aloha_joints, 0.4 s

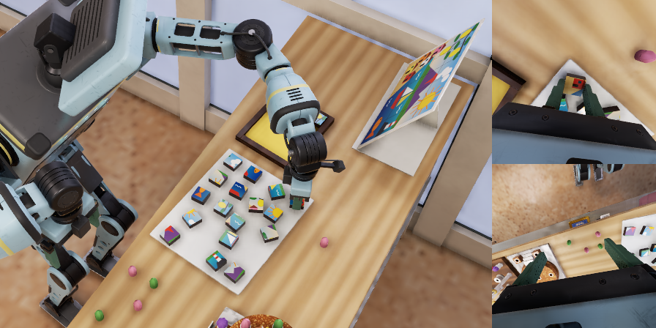R joints 153 58 -93 127 -60 100 -109, 357 -244 223, 0 0 -100, 0 100 0, 110. L joints 127 31 -107 70 -78 81 64, 627 238 33, -1 0 -100, 46 -89 0, 35. Torso joints 383. Base. Camera 1023 -700 1579, -29 50 -81, 82 57 5
[2.214, 0.535, -1.869, 1.214, -1.370, 1.409, 1.120, 0.32, 2.674, 1.017, -1.626, 2.220, -1.039, 1.738, -1.902, 1.00, 0.383, 0.000, 0.000, 0.000]

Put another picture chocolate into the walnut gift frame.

[2.303, 0.712, -1.865, 1.425, -1.372, 1.461, 1.222, 0.28, 2.674, 1.016, -1.625, 2.220, -1.038, 1.738, -1.900, 1.00, 0.383, 0.000, 0.000, 0.000]
